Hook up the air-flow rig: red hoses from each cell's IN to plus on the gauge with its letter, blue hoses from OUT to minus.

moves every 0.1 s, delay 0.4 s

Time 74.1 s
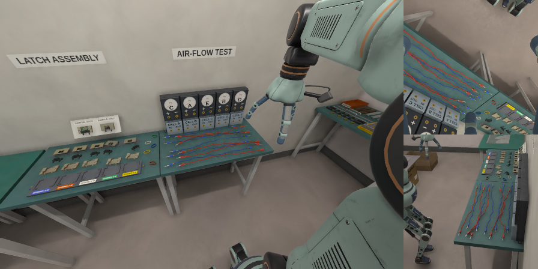C540 R559561345500600499409500459142t500418647i571541647m429541647e541507261 E476540

hold
B503498499
B512494495
B523488489
B535481484
B544476480
B550472478
B554470476
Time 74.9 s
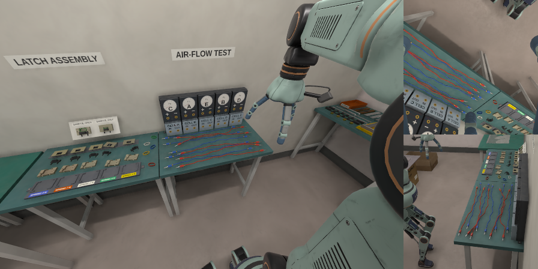C539 R559561345500600500409500459142t500418647i571541647m429541647e541507261 E476540

B555469475
B553470475
B549472477
B543476480
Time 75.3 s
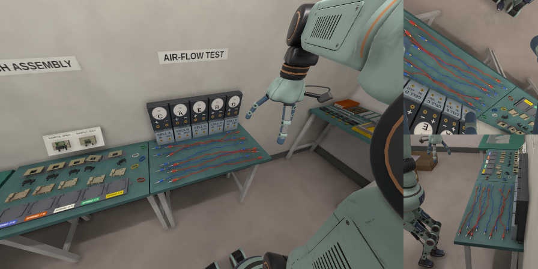C540 R559561345500600500409500459142t500418647i571541647m429541647e541507258 E476540

B534481484
B523487489
B511494495
hold
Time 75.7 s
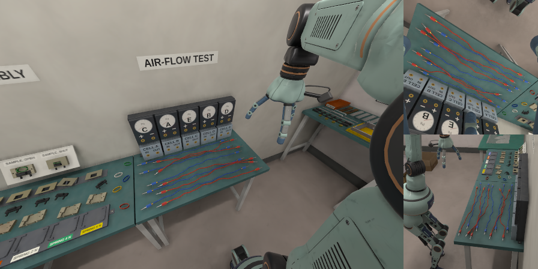C540 R559561345500600499409500459142t500418647i571541647m429541647e541507258 E476540

hold
hold
hold
hold
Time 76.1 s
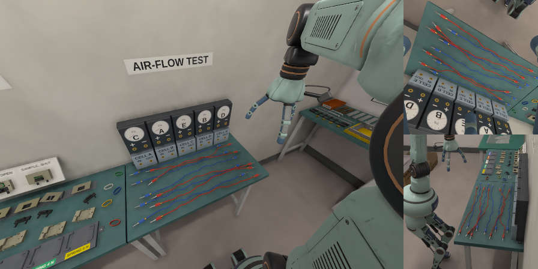C540 R559561345500600499409500459142t500418647i571541647m429541647e541507260 E476540

hold
hold
hold
hold
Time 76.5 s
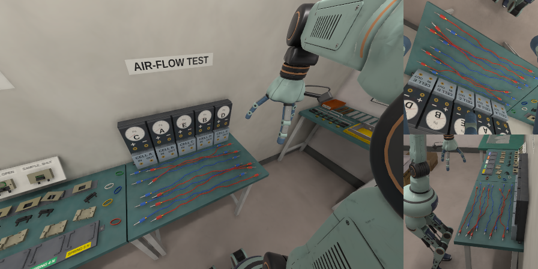C540 R559561345500600499409500459142t500418647i571541647m429541647e541507261 E476540

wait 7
E503503
E519518
E542540
E558556
E553552
hold
hold
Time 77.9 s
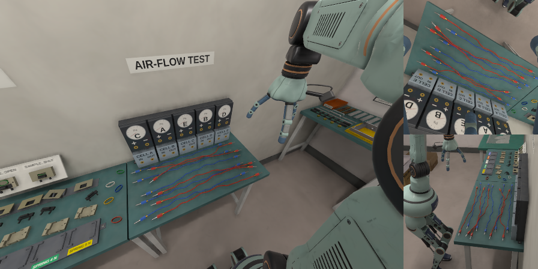C541 R561561344500600499408500461142t500418647i571541647m429541647e542507260 E477541

hold
hold
hold
hold
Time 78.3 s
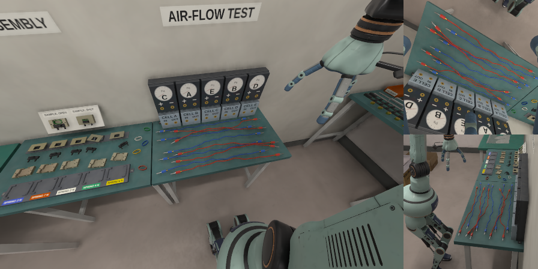C553 R584557331500600499402500481142t500418647i571541647m429541647e547504254 E489553

hold
R491505501499499501500
R481511502498497502500
R472516503497496502500
R466520503496496502500
R459524504495496502500
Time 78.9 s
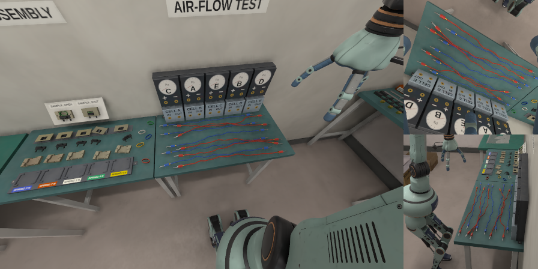C554 R585557330500600499401500483142t500418647i571541647m429541647e547503253 E490554

R456526504494497502500
R454528504494497502500
R454528504495498502500
R455526504496499501500
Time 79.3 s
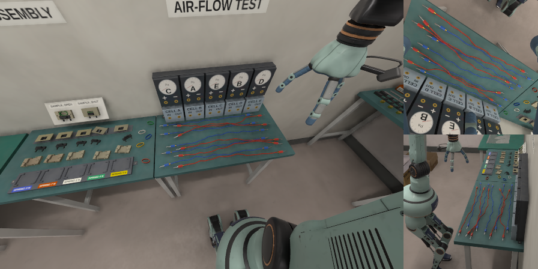C554 R574563331498600495402497478142t500418647i571541647m429541647e548503252 E490554

R454526504496500500500
R455527504496501499500
R454528505496502499500
R454527505497502498500
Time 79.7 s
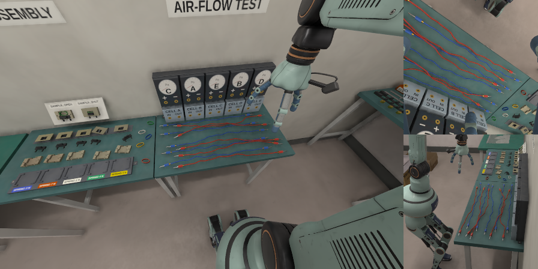C554 R555575333497599486404493475142t500418647i571541647m429541647e550504256 E490554

R454527504498503497500
R455527504499505497500
R455527505500506498500
R455527505500506498500
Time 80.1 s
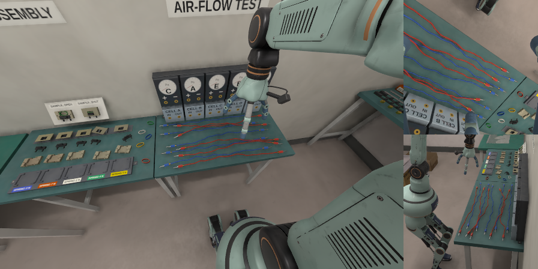C554 R536587334499598480403494476142t500418647i571541647m429541647e549505264 E490554

R454528505500506497500
R455527505501507497500
R456527505502508498500
R455528505503508498500
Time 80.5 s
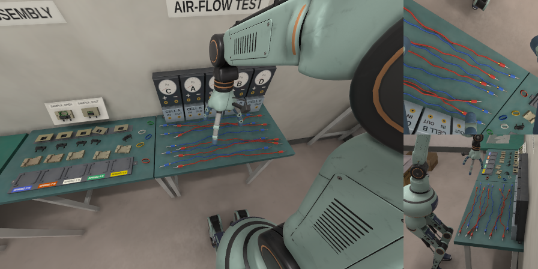C554 R516598336503597478402499482142t500418647i571541647m429541647e544508274 E490554

R456528505503508498500
R455528506503509499500
R456528507503509499500
R457529507504509500500
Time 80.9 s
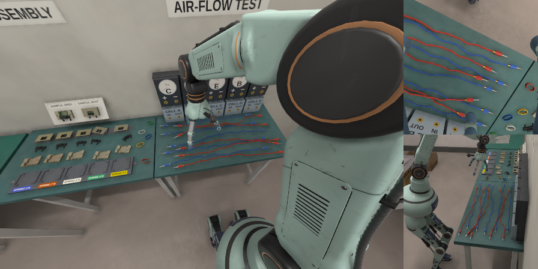C554 R496610338506597478400504492142t500418647i571541647m429541647e534514284 E490554

R457530508504509500500
R460530510504508501500
R461532512504509501500
R464534517504509501500
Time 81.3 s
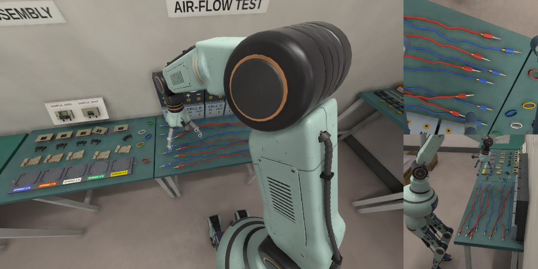C554 R477622341507598481400508505142t500418647i571541647m429541647e522522292 E490554

R470534520503509502500
R480533523503509502500
R490529525503509501500
R496522522503506501500
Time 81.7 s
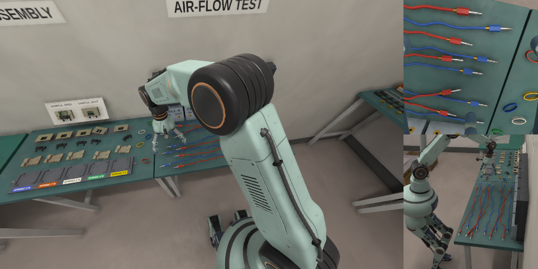C554 R459636345506599486402508518142t500418647i571541647m429541647e509534299 E490554

R498516517502503501500
R499508509
hold
hold
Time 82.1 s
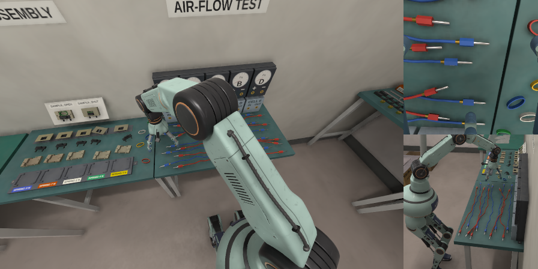C554 R450650354503599490405506531142t500418647i571541647m429541647e502547306 E490554

hold
R502505503499501500500
R504509506498501500500
R504511508
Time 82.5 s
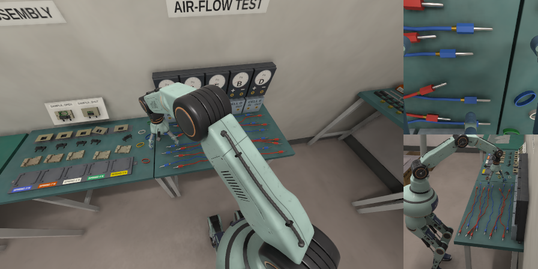C554 R449654359502600491406505534142t500418647i571541647m429541647e500552308 E490554

R504511507
R503512505
R502512503
R502513502
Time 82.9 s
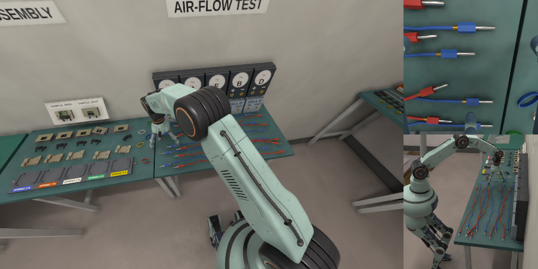C554 R450656360502599490406505535142t500418647i571541647m429541647e501554310 E490554

R501512500
R501508495
R502504490
R502500488m503498502
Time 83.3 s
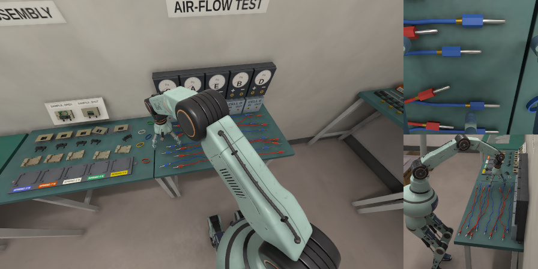C554 R451661363502599489406505535142t500418647i571541647m429541647e500558312 E490554

R502500488m504498502
R502500488m504498502
R502499489m505498502
R501492493m505497502
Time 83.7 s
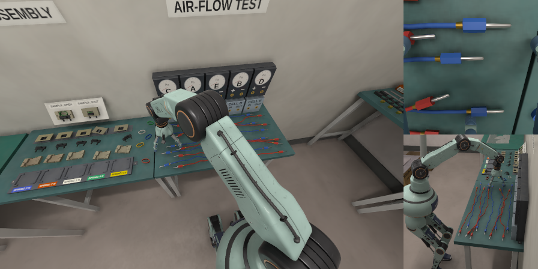C554 R452664361502599490406505535142t500418647i571541647m426543645e500558312 E490554

R500485499
R499483509m501500500
R499487518m498501499
R499494523
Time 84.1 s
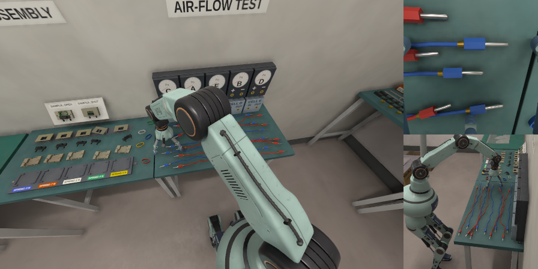C554 R453664356502599490406505535142t500418647i571541647m428541646e501554310 E490554

R498500524
R499503523
R499503522
R499503522
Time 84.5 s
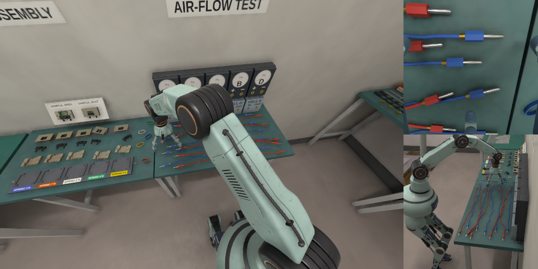C554 R452658359502599489406505535142t500418647i571541647m431540647e502553310 E490554

R499504523
R499505523
R498506521
R498511516
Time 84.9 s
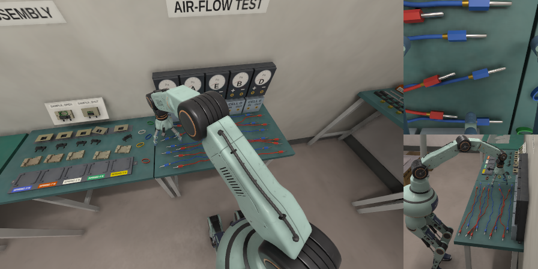C554 R452658369502599489406505535142t500418647i571541647m429541647e501561314 E490554

R500515509
R501511499
R502504490
R502502486
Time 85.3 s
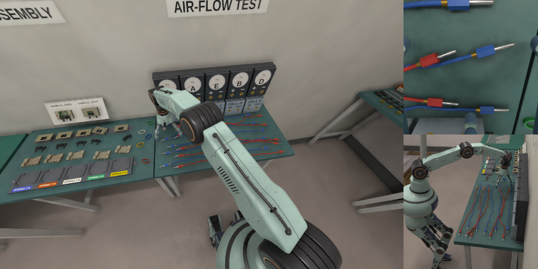C554 R451660379502599489406506535142t500418647i571541647m429541647e500574319 E490554

R503501485
R503500485m504498502
R502500485m505497503
R502500485m506497503
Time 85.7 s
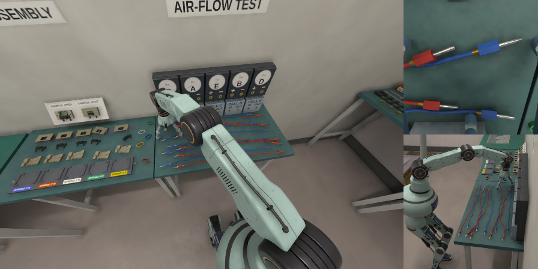C554 R451664379502599490406505535142t500418647i571541647m427542645e500575319 E490554

R502499486499500499500
R502492491m506497503
R501483496t500506500i495497500m509495502
R501476495t500512500i490494500m511494500
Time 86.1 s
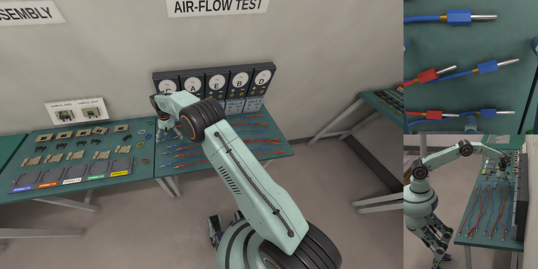C554 R453664373502600490406505535142t500418647i571541647m426542645e500567317 E490554

R501471491t500512500i490494500
R502470489t500510500i491495500m507496499
R502472490t500506500i491495500m508495499
R501483494t500505500i491495500m509495500
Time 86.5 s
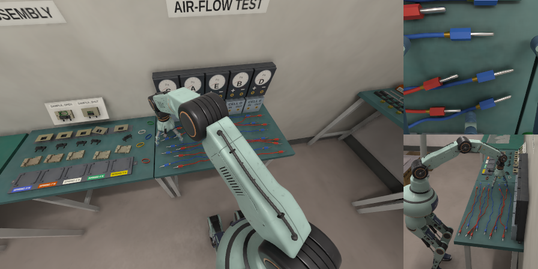C554 R453661369502599490406506535142t500419647i570540647m432539648e501561314 E490554

Rt500505500i491495500m509495500
Rt500507500i491495500m510494500
R500500500t500508500i491495500m510494500
Rt500508500i491495500m510494500
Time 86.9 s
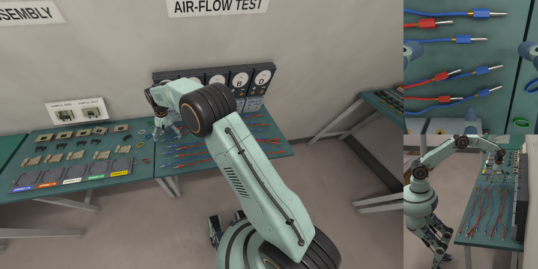C554 R454648365502599490406506535117t500433647i558533647m443533647e504551310 E490554

Rt500508500i490494499m510494497
Rt500508500i490494495m510494493
Rt500508500i490494491m510494489
Rt500508500i489494487m511494488
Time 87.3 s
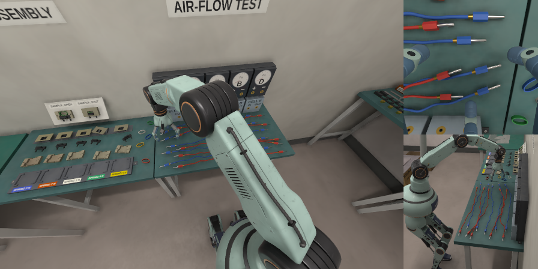C554 R454647364503599489406506535095t500440647i547527647m454526647e504550310 E490554

Rt500511493i490494490m510495492
Rt500512490i491495494m509495496
Rt500512488i491495498m508495499
Rt500512491i495497499m505497499
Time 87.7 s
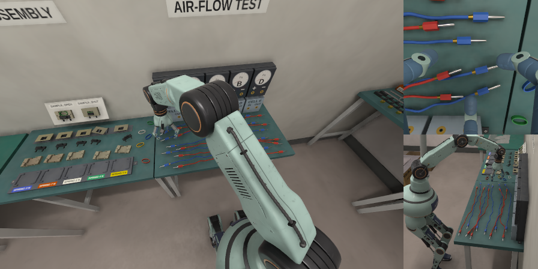C554 R454647364503599489406506535069t500450647i535520643m467519641e504550310 E490554

Rt500509495i495497500m504498500
Rt500507498
Rt500505499i498499500
Rt500505500
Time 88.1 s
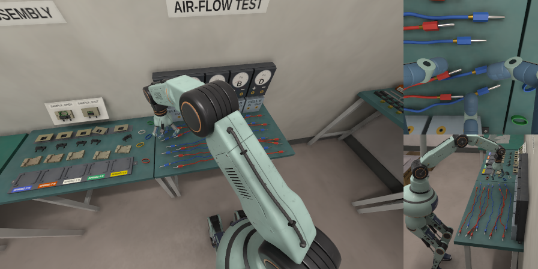C554 R454647364503599489406506535043t500464638i524514633m478513633e504550310 E490554

Rt500504500
R496502503501501501500t500502501i501501501m498501501
R491504507503503502500t500493508i508505507m492504507
R485506511505505503500t500484512i516509512m483509512
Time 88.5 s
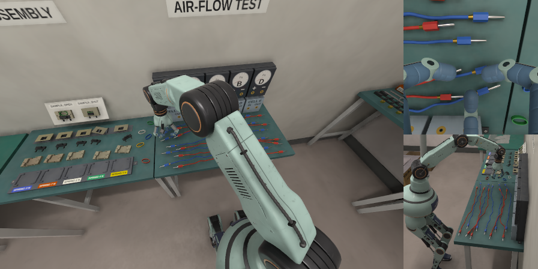C554 R454647364502599489406506535030t500474633i519511633m481511633e504550310 E490554

R482508514506508504500t500480512i518510512m482510512
R480509515507510505500
R479509516508511506500
R479510516508511507500
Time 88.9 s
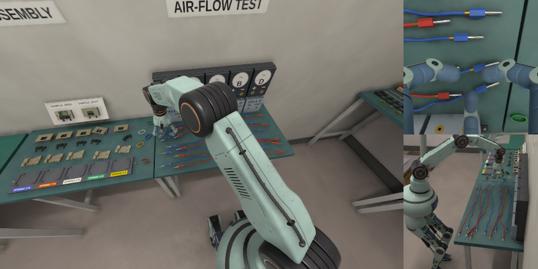C554 R452648366501600491407504537031t500476635i520512635m480512635e503551310 E490554

R479510516507512508500
R480511515507511507500t500499499
R480512515506510507500
R483514512505508506500t500499500
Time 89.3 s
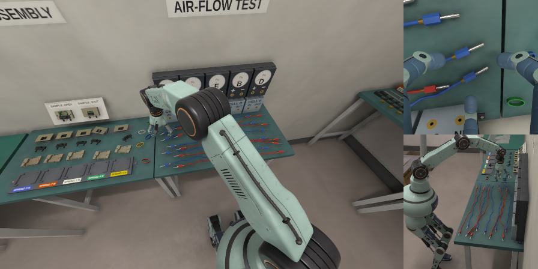C554 R444651372494600501413494549070t500457647i537522646m463521646e500556311 E490554

R488517509503506504500
R493517505501504502500
R498514502
R498510503
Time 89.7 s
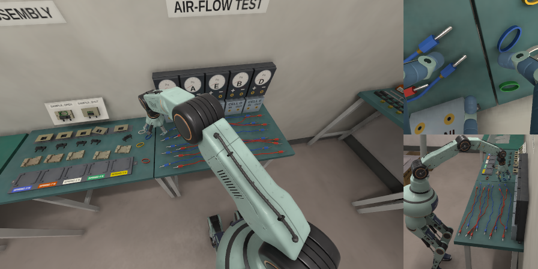C554 R435656379485598513423480561072t500456646i538522646m462522647e498561312 E490554

R496505506
R494502509
R494500510
R496495508
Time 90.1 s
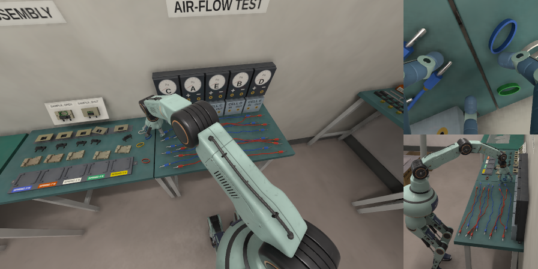C554 R431663382482597516428476566072t500455647i538522646m462522647e496567313 E490554

R498487503500500501500
R503482499498499504500t500507493i490494486m510494486
R508482498494498508500t500511489
R512487498490499511500t500512487i491495488m509495488
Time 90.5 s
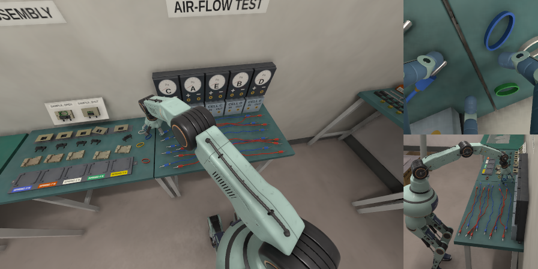C554 R429664385483597516428476565072t500455647i538522646m462522647e494574314 E490554

R516494498488499512500t500511491i491495495m509495495
R518500497488499513500i491495499m509495499
R518503496489500514500i495497500m505497500
R518505496490502514500t500503500i496498500m504498500
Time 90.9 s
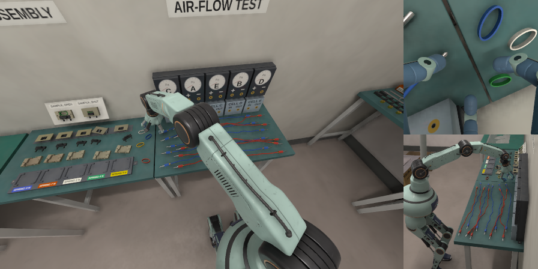C554 R430658386476596512429474565055t500462641i530517637m470517637e497569315 E490554

R518505496490503514500t500505500i498499500m502499500
R518505496491503513500t500501499i495497498m505497498
R517505496494503510500t500505496i488493493m512493493
R512504497496503506500t500502499i497498498m503498498
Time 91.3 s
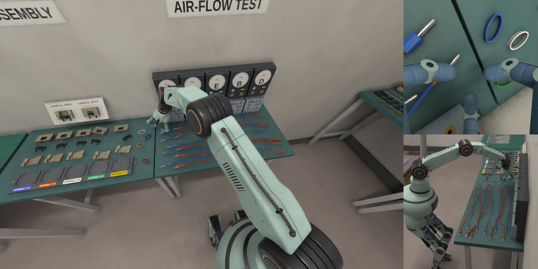C554 R436657384458591496433472569034t500473633i521512633m479512633e506565320 E490554

Rt500508498i493496496m507496496
Rt500501503i506504504m494504504
Rt500500502
hold
